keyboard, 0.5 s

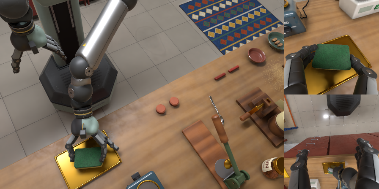R -263 637 441, 0 100 0, 85 0 53, 126, tips 0 -75 145, 23 74 147, 0 74 147, -23 74 147. L -92 812 175, 13 65 -75, -99 7 -12, 84, tips 0 54 145, 23 -45 147, 0 -49 147, -23 -98 133. Camera 849, 10 88 46, 99 -12 0

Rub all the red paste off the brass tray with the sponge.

L> d2 f3 s1 x15
